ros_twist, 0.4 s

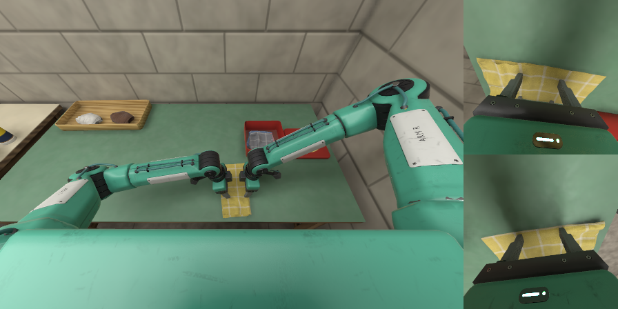R 415 -62 17, 0 14 -99, -100 -6 -1, 76. L 410 22 19, 1 -26 -97, 100 6 0, 76. Base. Head 0 54. Camera 128 0 666, 58 0 -81, 0 -100 0

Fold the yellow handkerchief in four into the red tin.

right_twist: {linear: {x: 0.000, y: 0.000, z: -0.009}, angular: {x: 0.00, y: 0.00, z: 0.00}}
right_gripper: {position: 0.076}
left_twist: {linear: {x: 0.000, y: -0.003, z: -0.009}, angular: {x: 0.00, y: 0.00, z: 0.00}}
left_gripper: {position: 0.076}
cmd_vel: {linear: {x: 0.000, y: 0.000}, angular: {z: 0.000}}
head: {pan: 0.00, tilt: 0.00}
